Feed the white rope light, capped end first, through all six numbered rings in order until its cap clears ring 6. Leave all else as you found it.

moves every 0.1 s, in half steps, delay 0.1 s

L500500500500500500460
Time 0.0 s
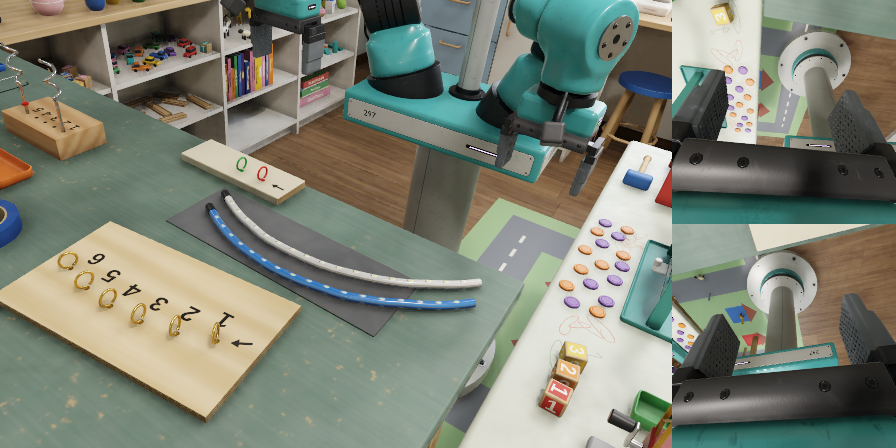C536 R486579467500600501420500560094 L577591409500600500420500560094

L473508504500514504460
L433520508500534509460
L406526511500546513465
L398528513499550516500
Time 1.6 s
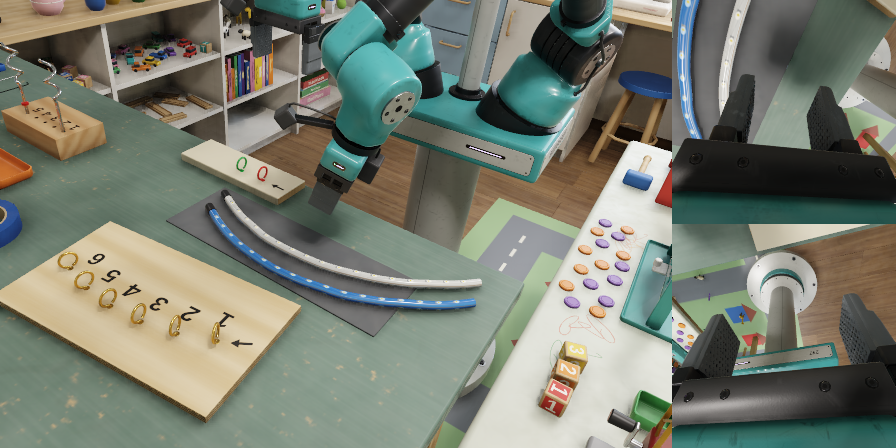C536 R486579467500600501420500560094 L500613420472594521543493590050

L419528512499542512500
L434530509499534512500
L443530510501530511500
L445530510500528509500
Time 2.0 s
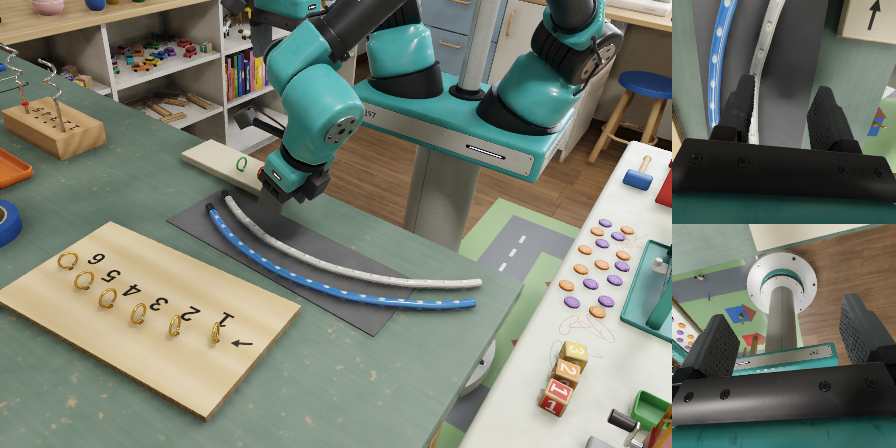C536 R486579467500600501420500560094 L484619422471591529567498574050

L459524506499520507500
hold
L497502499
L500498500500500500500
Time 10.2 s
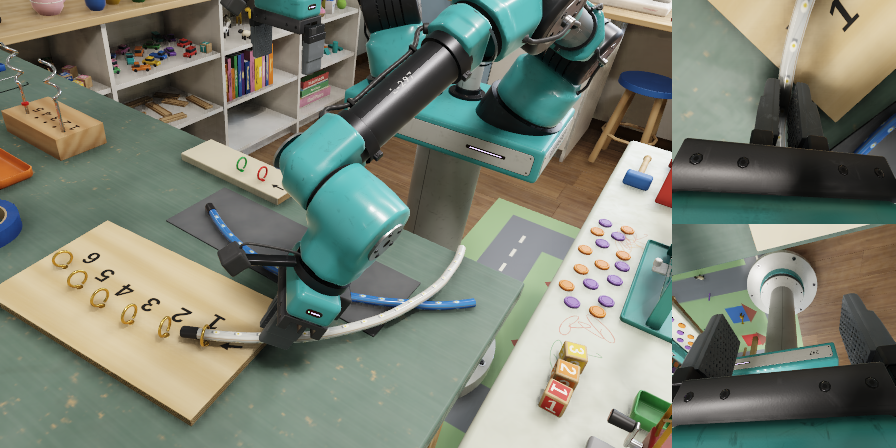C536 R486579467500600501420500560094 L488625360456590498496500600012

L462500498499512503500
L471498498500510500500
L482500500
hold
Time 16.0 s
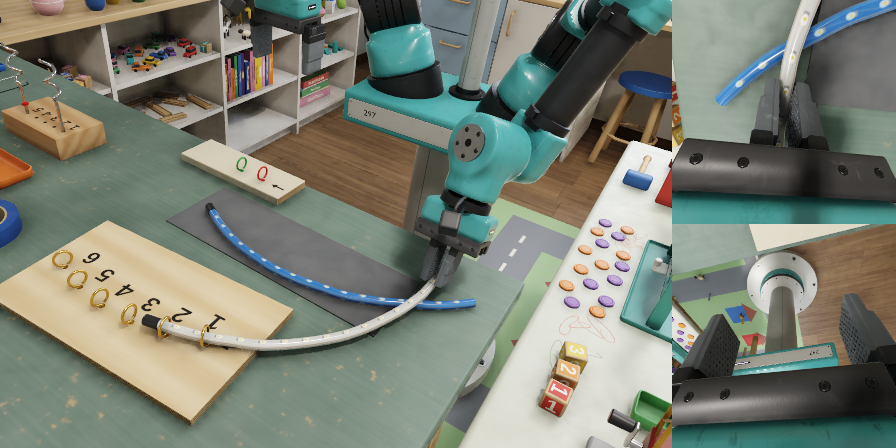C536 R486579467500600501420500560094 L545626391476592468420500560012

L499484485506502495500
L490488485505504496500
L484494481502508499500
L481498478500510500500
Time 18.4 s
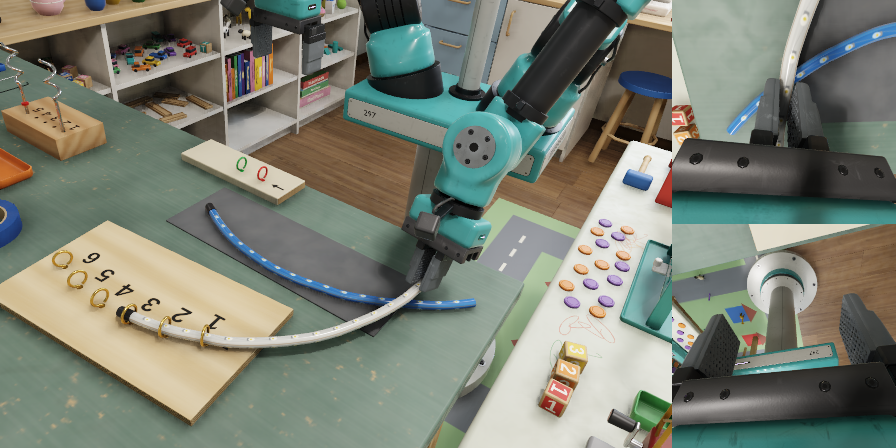C536 R486579467500600501420500560094 L538622384474593473428500569012

hold
L487500486500506500500
L473500475500512500500
L467500472500516500500
L469498473499514498500
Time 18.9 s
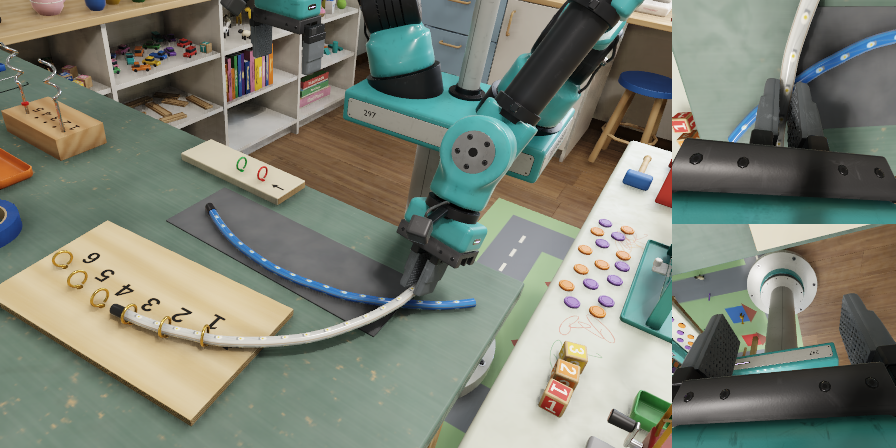C536 R486579467500600501420500560094 L534622380472593475434499575012

L471498476499512498500
L478498482498510501500
L487500491
L496500497500502500500
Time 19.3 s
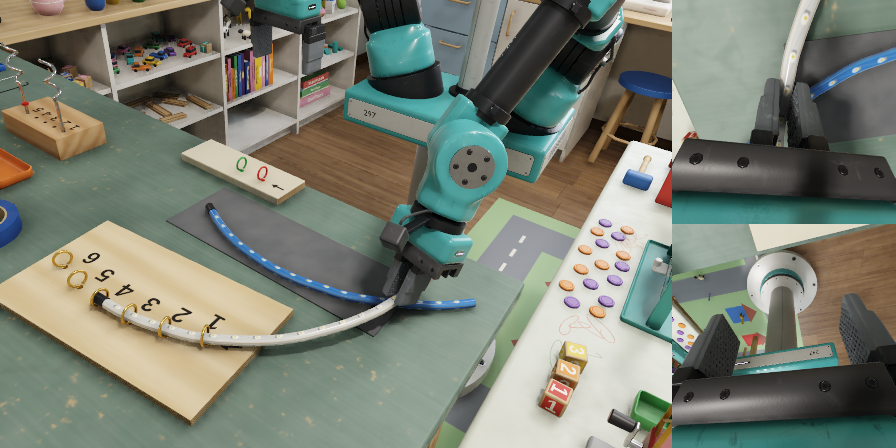C536 R486579467500600501420500560094 L529622377470593477439500579012

L499498498
hold
hold
L485502487500506500500
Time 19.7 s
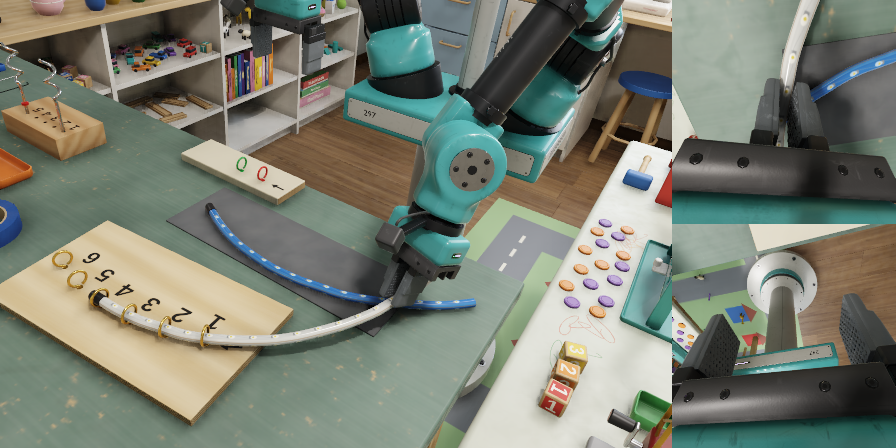C536 R486579467500600501420500560094 L529622376470593477439500579012

L469506477500514500500
L459504475500516500500
L460500477499516498500
L466500481499514498500
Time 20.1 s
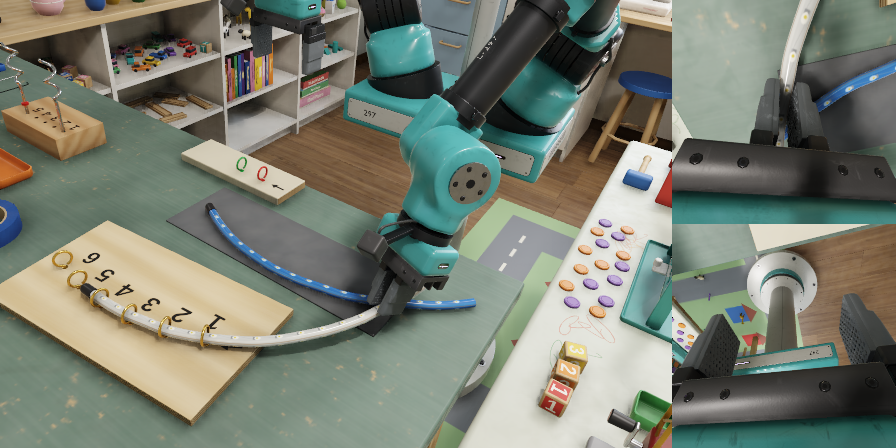C536 R486579467500600501420500560094 L521622371468593481448500586012

L473500486500510500500
L484500494
L495498498500502500500
hold
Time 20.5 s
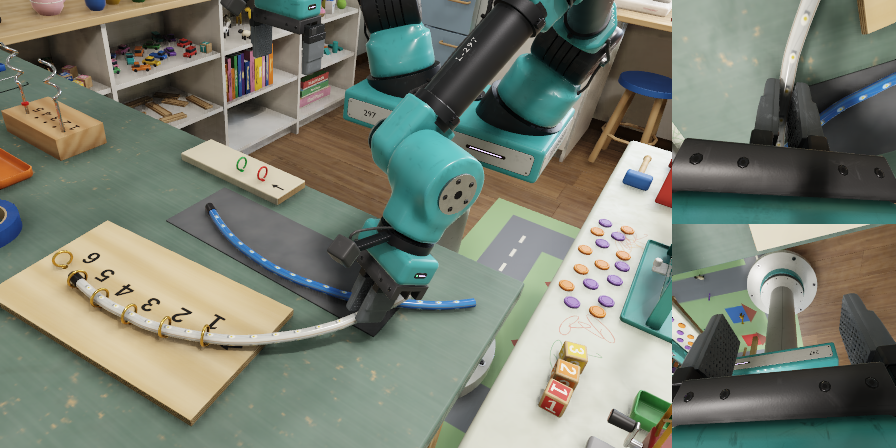C536 R486579467500600501420500560094 L518623370467593482452500588012

hold
L484504490500506500500
L466506481500514500500
L458506482500516500500
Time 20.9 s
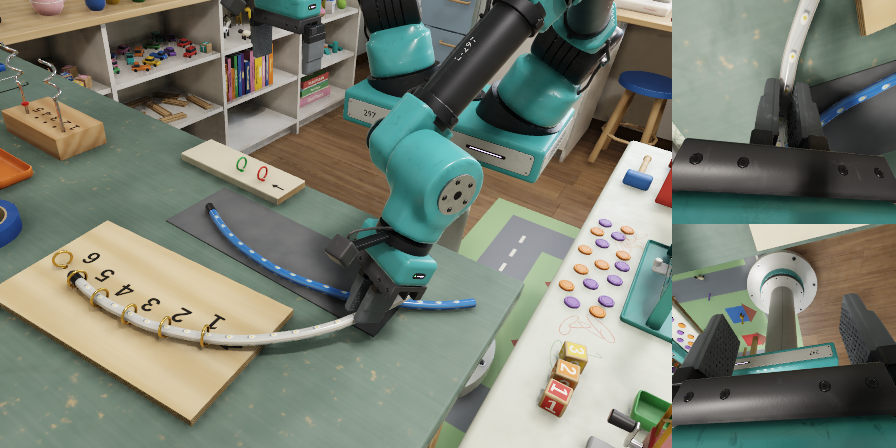C536 R486579467500600501420500560094 L514623367467593484457500590012

L457500485500516500500
L463500487500512500500
L471500490500510500500
hold
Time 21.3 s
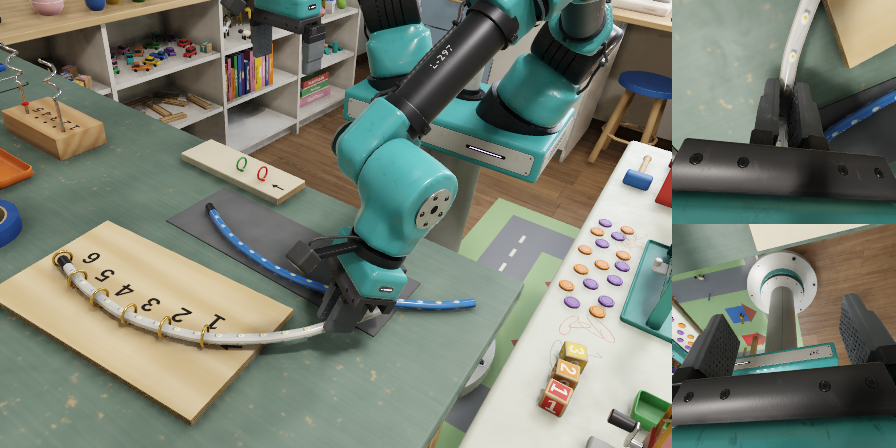C536 R486579467500600501420500560094 L507623365465593487465500594012

L495500498
hold
L500500500
L497500499501502502500
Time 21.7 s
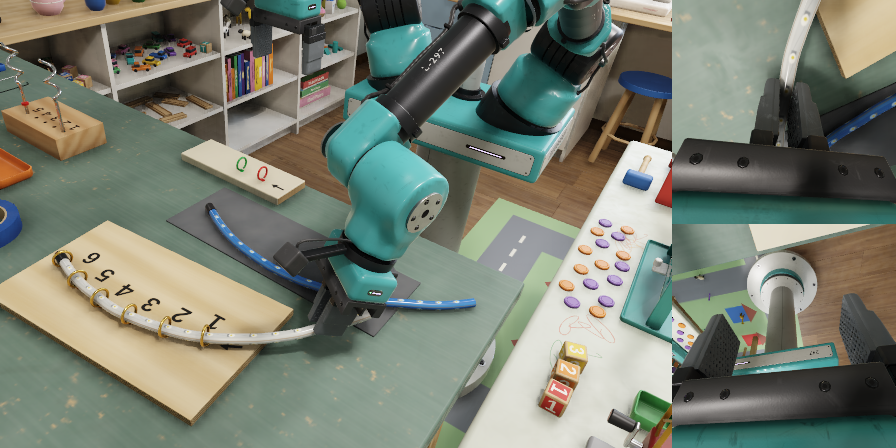C536 R486579467500600501420500560094 L506623364465593487467500594012

L482506495501508502500
L468512489500512500500
L461518488500514500500
L464522490500512500500
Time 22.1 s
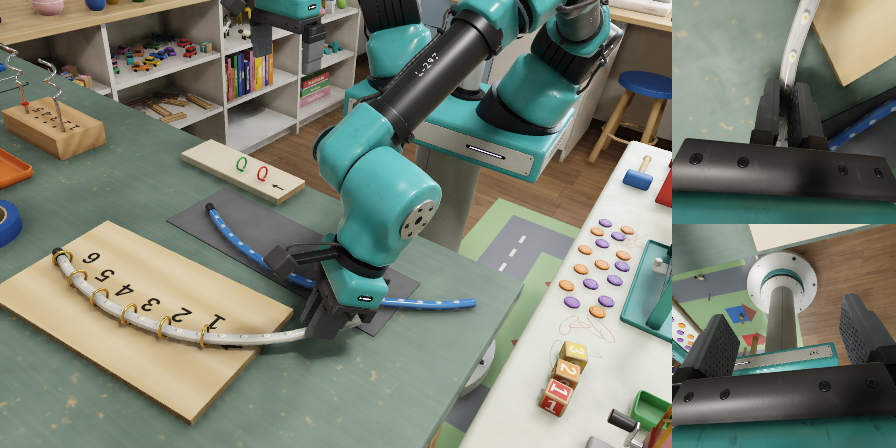C536 R486579467500600501420500560094 L500626362464593491474500597012

L475518494498508501500
L488510497498504501518
L496506500500502500500
hold
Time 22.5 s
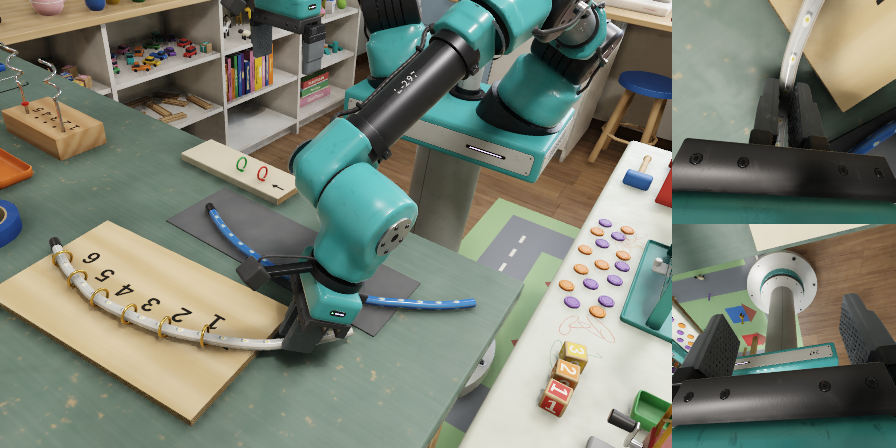C536 R486579467500600501420500560094 L497628362463593492478500598026

hold
L502496499
L504484500
L510468502500500500515
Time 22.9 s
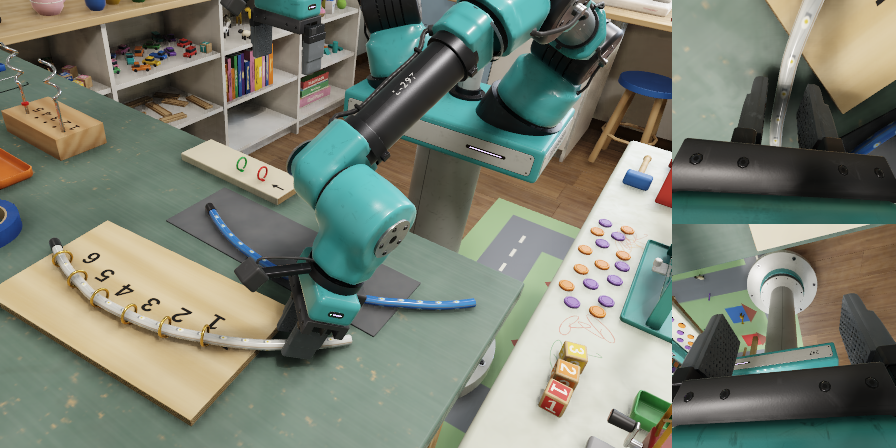C536 R486579467500600501420500560094 L497627362463593492478500598030

L514452511
L518444525
L525436539
L532436553
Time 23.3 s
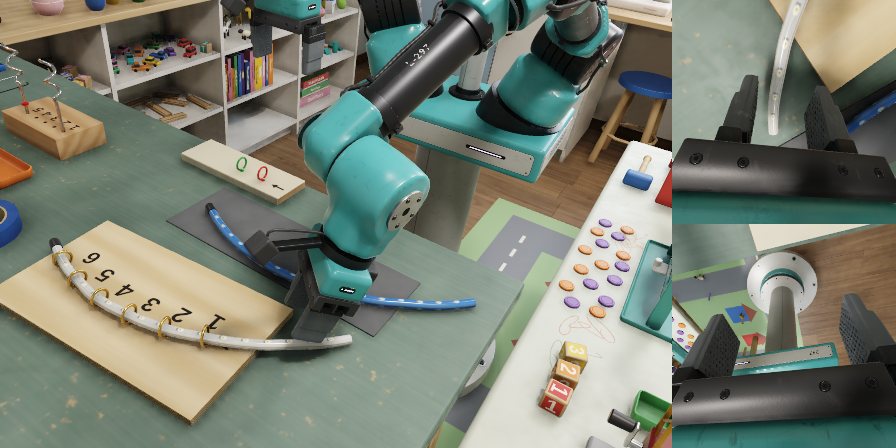C536 R486579467500600501420500560094 L501615367463593492478500598045

L538444562
L542454564
L529474542
L510490515
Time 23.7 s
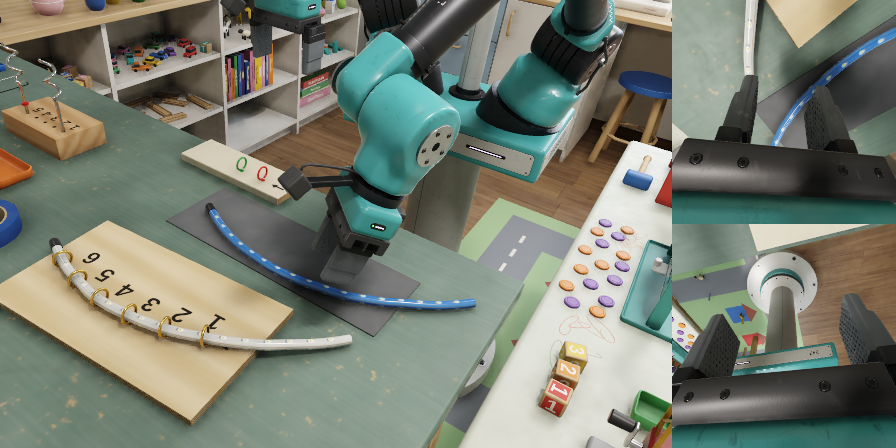C536 R486579467500600501420500560094 L508606378463593491478500598045

hold
hold
hold
hold
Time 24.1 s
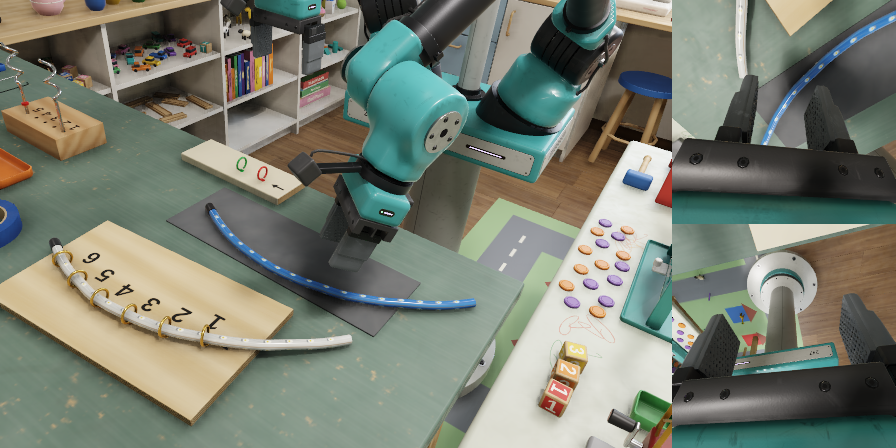C536 R486579467500600501420500560094 L509605379463593492478500598045

hold
hold
hold
hold
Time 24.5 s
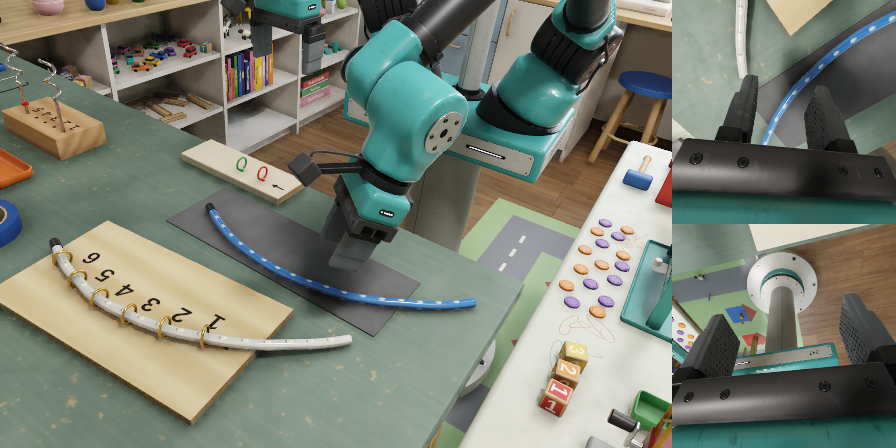C536 R486579467500600501420500560094 L509606379463593492478500598045

hold
hold
hold
hold
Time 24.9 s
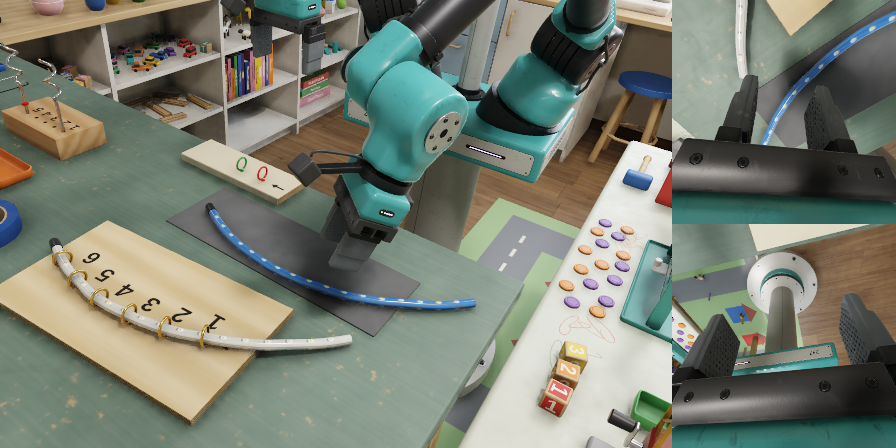C536 R486579467500600501420500560094 L509606379463593492478500598045

done
